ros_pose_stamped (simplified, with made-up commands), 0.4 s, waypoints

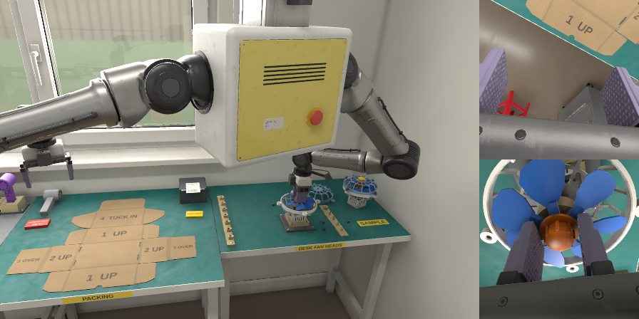R 228 -341 887, 0 0 -100, -91 42 0, 36. L 360 480 1099, 0 0 -100, 0 -100 0, 94. Base. Camera -605 426 1540, 79 -46 -41, -49 -87 3
right_pose: {position: {x: 0.2278, y: -0.3410, z: 0.8866}, orientation: {x: -0.540, y: 0.842, z: -0.002, w: 0.001}}
right_gripper: {position: 0.0363}
left_pose: {position: {x: 0.3599, y: 0.4799, z: 1.0995}, orientation: {x: -1.000, y: 0.000, z: 0.000, w: 0.000}}
left_gripper: {position: 0.0940}
base: {forward: 0.0000, left: 0.0000, turn_left: 0.000}

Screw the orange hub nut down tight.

right_pose: {position: {x: 0.2281, y: -0.3415, z: 0.8864}, orientation: {x: -0.683, y: 0.730, z: 0.002, w: 0.001}}
left_pose: {position: {x: 0.3599, y: 0.4794, z: 1.0995}, orientation: {x: -1.000, y: 0.000, z: 0.000, w: 0.000}}
base: {forward: 0.0000, left: 0.0001, turn_left: 0.000}
